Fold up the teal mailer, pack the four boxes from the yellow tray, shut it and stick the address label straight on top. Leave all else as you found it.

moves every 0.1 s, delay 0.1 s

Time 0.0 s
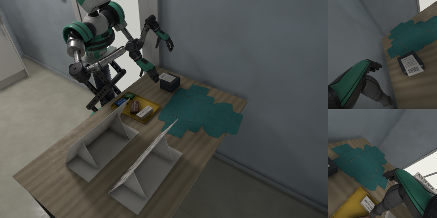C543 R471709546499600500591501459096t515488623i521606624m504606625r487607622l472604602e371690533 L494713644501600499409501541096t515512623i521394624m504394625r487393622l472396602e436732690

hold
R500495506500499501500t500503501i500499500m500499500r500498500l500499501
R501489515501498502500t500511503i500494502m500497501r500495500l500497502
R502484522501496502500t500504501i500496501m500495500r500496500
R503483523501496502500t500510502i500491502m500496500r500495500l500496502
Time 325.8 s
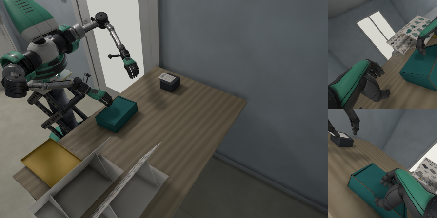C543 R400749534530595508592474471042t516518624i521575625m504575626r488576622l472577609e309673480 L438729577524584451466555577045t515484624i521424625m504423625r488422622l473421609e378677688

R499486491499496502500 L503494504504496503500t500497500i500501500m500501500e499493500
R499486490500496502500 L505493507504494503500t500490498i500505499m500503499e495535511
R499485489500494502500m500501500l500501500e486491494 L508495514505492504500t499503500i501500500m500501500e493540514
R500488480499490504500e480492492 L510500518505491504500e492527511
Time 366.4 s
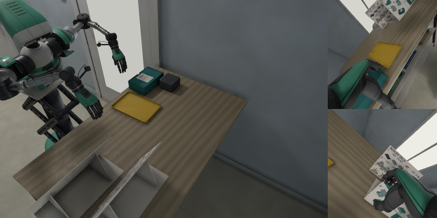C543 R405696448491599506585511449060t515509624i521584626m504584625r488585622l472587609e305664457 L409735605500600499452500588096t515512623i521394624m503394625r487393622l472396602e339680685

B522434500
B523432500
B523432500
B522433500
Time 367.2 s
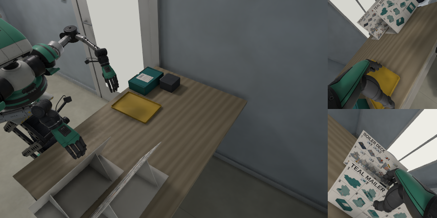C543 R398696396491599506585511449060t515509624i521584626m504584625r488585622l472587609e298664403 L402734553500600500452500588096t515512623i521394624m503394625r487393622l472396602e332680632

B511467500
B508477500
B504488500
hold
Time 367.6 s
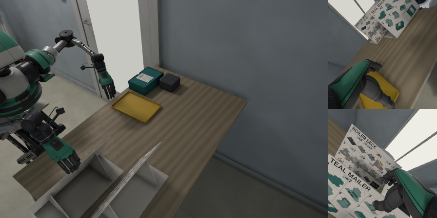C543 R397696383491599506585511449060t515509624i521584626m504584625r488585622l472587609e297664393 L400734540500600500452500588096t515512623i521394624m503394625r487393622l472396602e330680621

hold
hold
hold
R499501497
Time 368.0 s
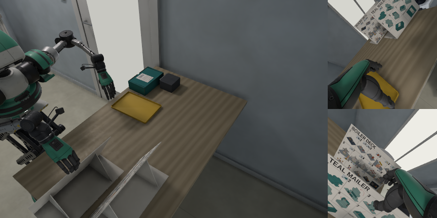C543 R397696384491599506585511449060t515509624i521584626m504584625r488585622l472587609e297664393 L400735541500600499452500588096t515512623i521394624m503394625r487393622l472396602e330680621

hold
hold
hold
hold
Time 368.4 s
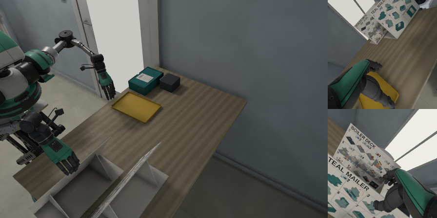C543 R397696384491599506585511449060t515509624i521584626m504584625r488585622l472587609e297664392 L400735541500600500452500588096t515512623i521394624m503394625r487393622l472396602e330680621

hold
R500513501501501502500t500501500r500498500l500499500
R501526503502501504500t500507500i500498500m500498500r500497500l500497500
R502534504503501505500t500503500r500498500
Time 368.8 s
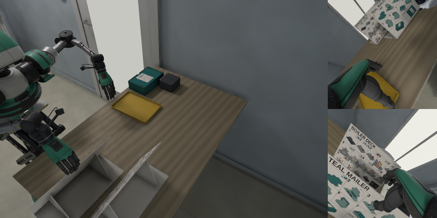C543 R396701385488599507584514448058t515511624i521584626m504584625r488584622l472586609e298666392 L400734541500600500452500588096t515512623i521394624m503394625r487393622l472396602e330680621

R502532504503501504500t500505500i500497500r500496500l500496500
R501527503503501504500t500513499i500493500m500495500
R500522502502501504500t500503500i501496500r500496500l500496500
R500518501502500503500i501499500m500499500r500497500
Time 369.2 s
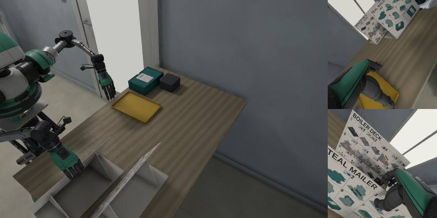C543 R397713386482598511583521448042t515521624i521578626m504579625r488580622l472581609e300671393 L400734541500600500452500588096t515512623i521394624m503394625r487393622l472396602e330680621

R499516500502500503500i500499500m500498500
R499508500
R500503500
hold
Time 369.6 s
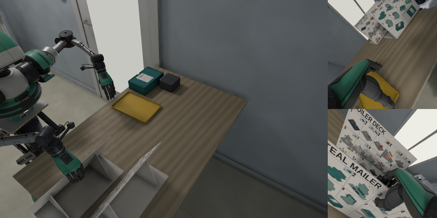C543 R397717386480597513582524448045t515517624i521577626m504577625r488578622l472580609e301673393 L400735541500600500452500588096t515512623i521394624m503394625r487393622l472396602e330680621

Rt500502500i500497500m500497500r500497500l500496500
Rt500505500i500494500m500495500r500495500l500494500
Rm500495500r500495500l500494500
Rt500504500i500494500m500495500r500494500l500494500
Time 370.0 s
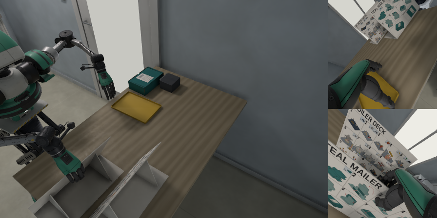C543 R397717386480597513582524448036t515521624i521571626m504572625r488573622l472573609e301673393 L400735541500600500452500588096t515512623i521394624m503394625r487393622l472396602e330680621

Rt500504500i500494500m500495500r500494500l500495500
Rt500504500i500494500m500495500r500494500l500495500
Rt500504500i500494500m500495500r500494500l500495500
Rt500504500i500494500m500495500r500494500l500495500
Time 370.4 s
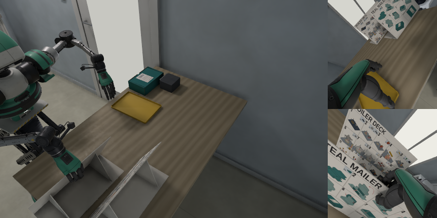C543 R397717386480597513582524448026t515525624i521565626m504567625r488566622l472568609e301673393 L400735541500600500452500588096t515512623i521394624m503394625r487393622l472396602e330680621

Rt500504500i500494500m500495500r500494500l500495500
Rt500504500i500494500m500495500r500494500l500495500
Rt500505500i500494500m500495500r500494500l500495500
Rt499505500i500493500m500495500r500494500l500495500
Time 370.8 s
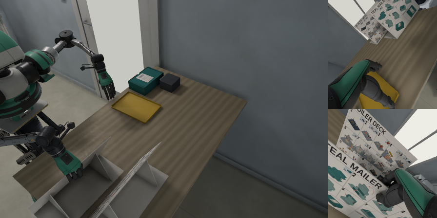C543 R397717386480597513582524448015t516529625i521557626m504560625r488558622l472561609e301673393 L400735541500600500452500588096t515512623i521394624m503394625r487393622l472396602e330680621

Rt499500500i500493500m500495500r500494500l500495500
Rm500495500r500495499l500495500
Rm500495500l500495500
Rm500495500r500498500
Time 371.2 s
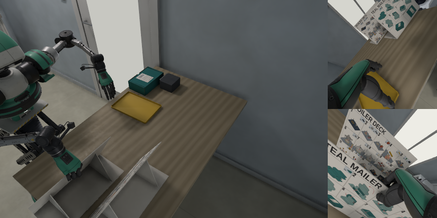C543 R397717386480597513582524448008t515529625i521551626m504554626r488552621l472555609e301673393 L400735541500600500452500588096t515512623i521394624m503394625r487393622l472396602e330680621

Rt501509498i500495498m500500499r500495500l500494500
Rt502519495i499490496m500499498
Rt503528490i499487494m500497497
Rt503526489i499486493m500495497
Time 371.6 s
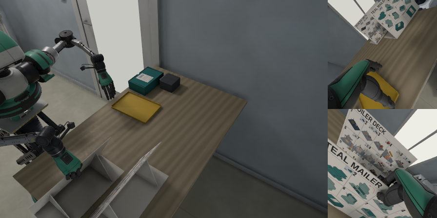C543 R397717386480597513582524448000t516535624i523548625m504550623r488548622l472550609e301673393 L400734541500600500452500588096t515512623i521394624m503394625r487393622l472396602e330680621

Rt503526489i497484492m500495498r501496498l501498499
Rt502525490r501495497
Ri498483492
hold
Rm500498499r501497498
hold
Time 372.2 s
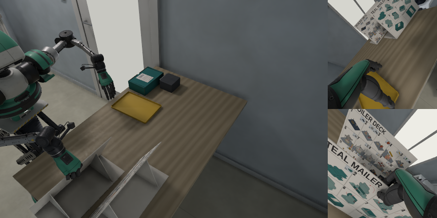C543 R397717386480597514582525449000t516535624i522548625m504549623r488548621l472550609e301673393 L400735541500600500452500588096t515512623i521394624m503394625r487393622l472396602e330680621

hold
hold
hold
R499500500
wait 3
R494497504499500499500e492493496
R488494509e485493492
R484491511498500498500
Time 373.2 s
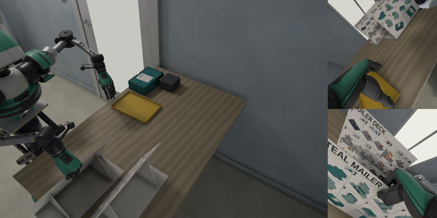C543 R395716387480597513582524448000t516535624i522548625m504549623r488548621l472549609e298671392 L400735541500600500452500588096t515512623i521394624m503394625r487393622l472396602e330681621

R484491511i497482491r500497499l502499500
R485490511499500498500
R486490511499500498500
R486490511499500498500
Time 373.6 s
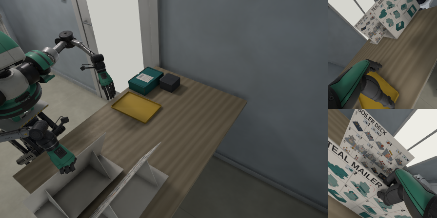C543 R388712392483598511583520448000t515536624i520548625m504549623r488548621l474549609e292670388 L400734541500600500452500588096t515512623i521394624m503394625r487393622l472396602e330681621

R485489511499500498500t502524490m501497498r501496498l499499500
R485488510
R486485509499500499500
R491480507
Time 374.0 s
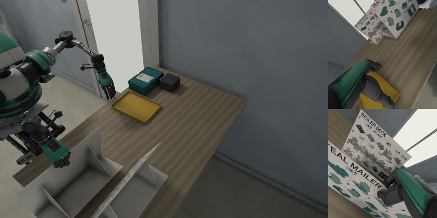C543 R383709396485598510583518448000t515536624i520548625m505549622r488547621l473548609e286668386 L400735541500600500452500588096t515512623i521394624m503394625r487393622l472396602e330681621

R496477506
R502482515m500498499r500498499e507489506
R506492526e509491507
R507498534500499500500e513493508
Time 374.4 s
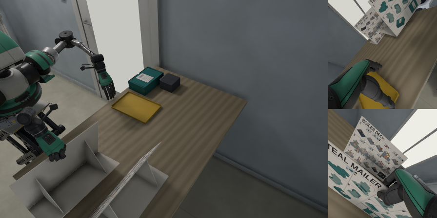C543 R383701401486599509583517447000t515536624i520548625m505549622r488547621l473548609e288665388 L400734540500600500452500588096t515512623i521394624m503394625r487393622l472396602e330680621

R507501535e515495509
R507499535
R507499534
R507498534
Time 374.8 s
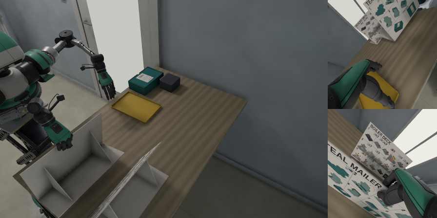C543 R386702415486599509584517448000t515536624i520548625m505549622r487547621l473548609e294663392 L400735541500600500452500588096t515512623i521394624m503394625r487393622l472396602e330680621

R507498534500499500500
R507498534
R507499534e516493515
R507499534e516493516
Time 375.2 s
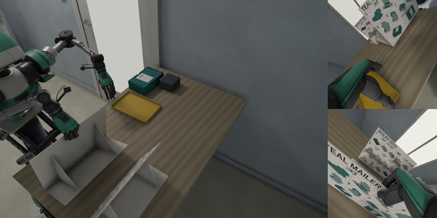C543 R389702429486599509584517449000t515536624i520548625m505549622r487547621l473548609e301661397 L400735541500600500452500588096t515512623i521394624m503394625r487393622l472396602e330680621

R507498534501499500500e516495516
R507497534e516495517
R507498534
R507499534
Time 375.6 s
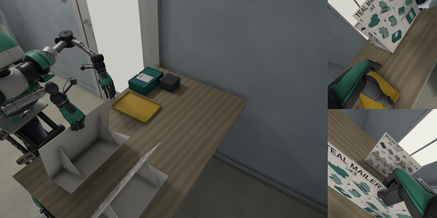C543 R392701442485598509585517450000t515536624i520548625m505549622r487547621l473548609e308659404 L400734541500600500452500588096t515512623i521394624m503394625r487393622l472396602e330680621

R507499534500499500500
R507499534
R506498534
R506498534e514495524
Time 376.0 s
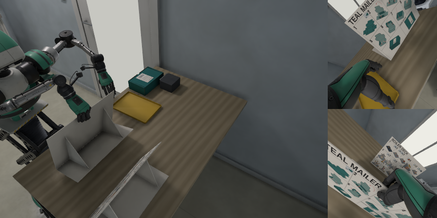C543 R396701456485598509585518450000t515536624i520548625m505549622r487547621l473548609e315659412 L400735541500600500452500588096t515512623i521394624m503394625r487393622l472396602e330680621

R506498531e513495524
R504499520
R501499508
hold
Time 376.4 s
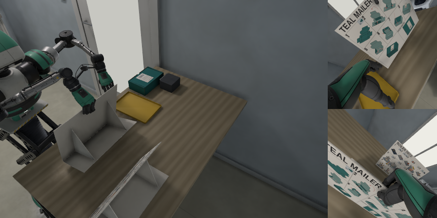C543 R398701467485598509585517450000t515536624i520548625m505549622r487547621l473548609e319657419 L400735541500600500452500588096t515512623i521394624m503394625r487393622l472396602e330680621

hold
Rt501523490i498481490r501497499
hold
R501502502
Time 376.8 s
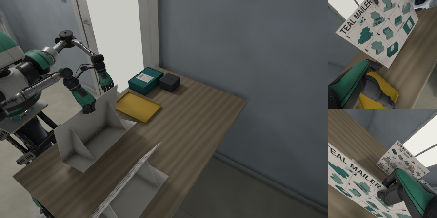C543 R398701466485598509585517450000t515535624i521548625m505549622r488547621l473548609e319657419 L400735541500600500452500588096t515512623i521394624m503394625r487393622l472396602e330680621

R503508503
R504513504500501500500
R503514503
R502512502
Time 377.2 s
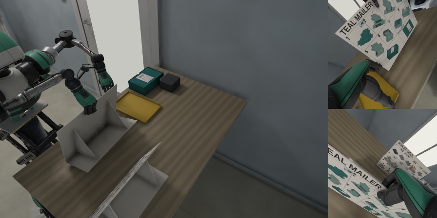C543 R399705468485598509585517450000t515535624i521547625m505549622r488547622l473548609e320659420 L400735541500600500452500588096t515512623i521394624m503394625r487393622l472396602e330680621

R500510501
R499507500
hold
hold
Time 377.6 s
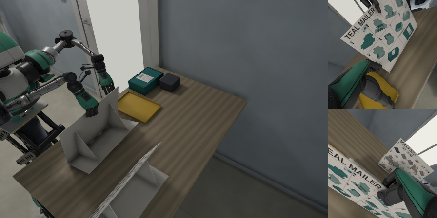C543 R399710468485598509585517450000t515535624i521547625m505548622r488547622l473548609e321661419 L400735541500600500452500588096t515512623i521394624m503394625r487393622l472396602e330680621

hold
R500500500t501513496i499491496m500499500r500498499
Rt500499500i500499500m500499500r500499500
Ri500501500m500501500r500501500l500501500
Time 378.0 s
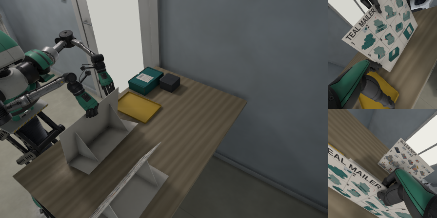C543 R400710468485598509585517450000t515534624i522548625m505549623r487547622l473548609e321661419 L400735541500600500452500588096t515512623i521394624m503394625r487393622l472396602e330680621

Rt500499500i499502500m500502500r500502500l500502500
Rt500499499i500505501m500503500r500503500l500503500
Rt500499499i500504500m500504500r500504500l500504500
Rt500496500i501514501m500509501r500511500l500510500
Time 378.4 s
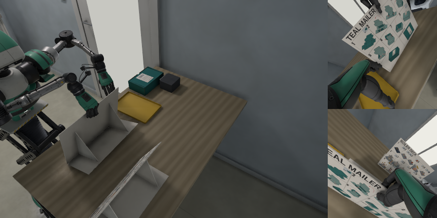C543 R400710468485598509585517450004t515531623i521549625m505552623r488551622l473552609e321661419 L400735541500600500452500588096t515512623i521394624m503394625r487393622l472396602e330680621

Ri501518499m500509502l499513501
Rt500499501i500518497m499507502r500508500l500508500
Rt500502501i499512498m499504502r500505500l500506500
R503501498t500501500i499503501m499505501r500505500l500505499
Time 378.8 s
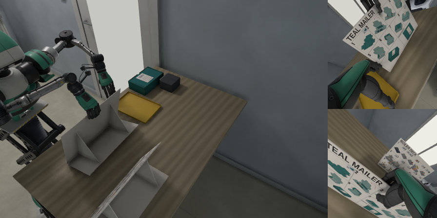C543 R400710468485598509585517450021t515529625i521568623m504561625r488561622l473563609e321661419 L400735541500600500452500588096t515512623i521394624m503394625r487393622l472396602e330680621

R509504494500500501500i500497502m500505501
R515507490501499502500t500497500i500498502m500506500r500504500l500505500
R517508489501499502500r500503500
R515507490501499502500t500495500i500503500m500503500r500505500l500504500
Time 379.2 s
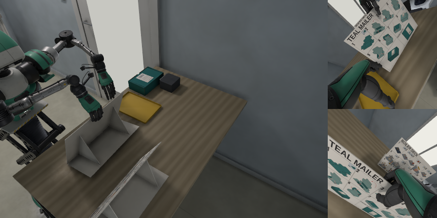C543 R405712465483598510585520451025t515528625i521568626m504568626r487567622l472569609e322664421 L400735541500600500452500588096t515512623i521394624m503394625r487393622l472396602e330680621

R511505492r500504500l500503500e503502505
R508503494t500496500i500504499m500503500r500504500l500504500
R506501496500500500500t500497500i499503499l500503500
R505502496t500496500i499505499m500504499r500503500l500504500
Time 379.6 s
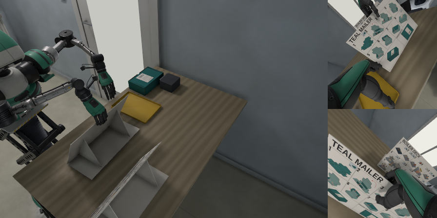C543 R409714462482598510585521451034t515523624i521572625m504571626r487572622l472574609e324665423 L400735541500600500452500588096t515512623i521394624m503394625r487393622l472396602e330680621

R505502496501500501500t500496500r500503500l500504500
R505501496t500495500i500503501m500504500r500504500l500505500
R504498497t500496500i501503501m500504500r500504500l500505500
R503494498499501498500t500495500i501504500m500505500r500505500l500505500
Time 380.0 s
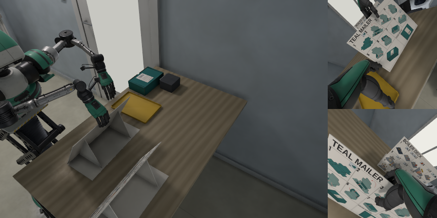C543 R411714460481597511585523452044t515517624i521577626m504577625r487577622l472580609e325666424 L400735541500600500452500588096t515512623i521394624m503394625r487393622l472396602e330680621

R501490499t500496500i500503500m500504500r500504500
R499488500498500497500t500496500i500503500m500504500r500504500l500502500
R499487500t500496500i500504500m500504500r500504500l500503500
R499486500498500497500t500495500i500504500m500504500r500504500l500503500
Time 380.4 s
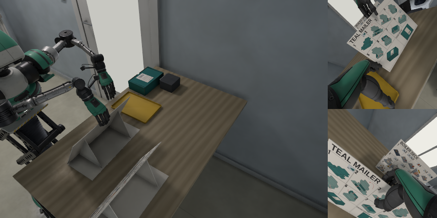C543 R411710460484598509585519451053t515513624i521581625m504581625r487581622l472584609e324664423 L400735541500600500452500588096t515512623i521394624m503394625r487393622l472396602e330680621

R500484500498500497500t500495500i500504500m500504500r500504500l500504500
R499482500498500496500t500496500i500503500m500504500r500504500l500504500
R498479500498500496500t500496500i500504500m500504500r500505500l501501500
R494474493498500496500t500496500i500504500m500504500r500504500l500503499
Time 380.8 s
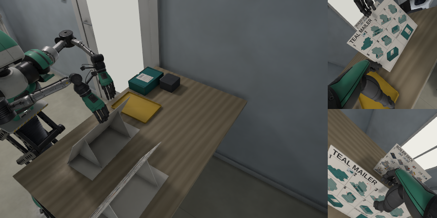C543 R411701460490599506586512450064t515507624i521587625m504587625r487588622l473588609e322661423 L400735541500600500452500588096t515512623i521394624m503394625r487393622l472396602e330680621

R487469483498500497500i500504500r500503500e483483484
R486474480499500498500i500502500l500501500
R491486488
Rl501500500
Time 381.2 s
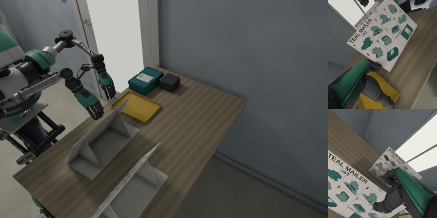C543 R406693454492600505586509450069t515505624i521589625m504589625r487590622l473590609e317656418 L400734541500600500452500588096t515512623i521394624m503394625r487393622l472396602e330680621

Rl500501500
hold
R500500500
Rt501500500
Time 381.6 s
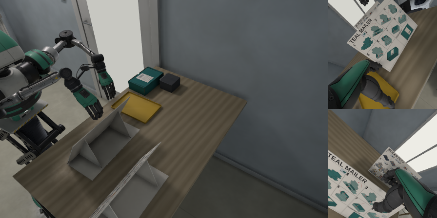C543 R407693454492600505586509450069t515505624i521589625m504589625r487590622l473591609e317656418 L400735541500600500452500588096t515512623i521394624m503394625r487393622l472396602e330680621

Rt517506501i500509499m500505501r500501500l500501500
Rt544532494i502525493m500518500r500511499l498504499
Rt555557478i504539483m500538496r498527495l495512495
Rt536574460i505540477m501554480r496545483l491522487
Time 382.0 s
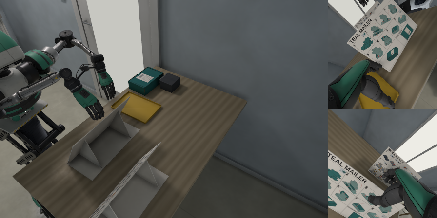C543 R407693454492600505586509450060t569545613i524622614m504619624r486610619l469598606e317656418 L400735541500600500452500588096t515512623i521394624m503394625r487393622l472396602e330680621

Rt498570456i503524484m501542478r496538482l490527479
Rt484544471r498520487l493518485
Ri501507493m500508492r499509492
Rt491506497r499506493l498504496
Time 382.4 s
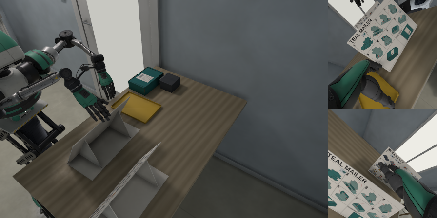C543 R407693454492600505586509450030t560602576i526641599m504653603r483642601l461620589e317656418 L400735541500600500452500588096t515512623i521394624m503394625r487393622l472396602e330680621

R498499497501500499500l499500499
R490498481506503496500
R481497464512506493500l499503496
R475496452516508492500t500501499e459510446
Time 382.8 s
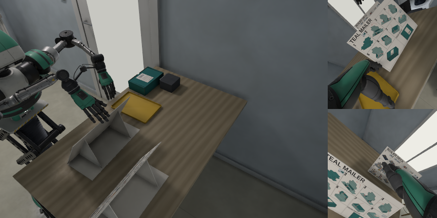C543 R403693448498599513585509447030t556603575i527644597m504653602r482645597l461618591e311657409 L400735541500600499452500588096t515512623i521394624m503394625r487393622l472396602e330680621

R474496451516508491500
R475496452516509491500
R476496454515508491500
R476496453515508491500
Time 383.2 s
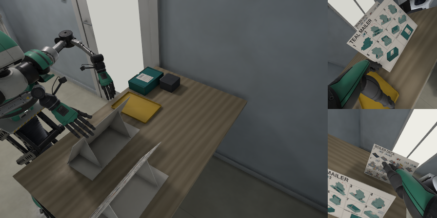C543 R392691427516592535579510439029t556604574i527644597m504653602r482645597l460620588e292664390 L400735541500600500452500588096t515512623i521394624m503394625r487393622l472396602e330680621

R476497452515508490500e449520473
R477500451515508490500e448520478
R479502452514508489500e451520484
R484507452514509489500
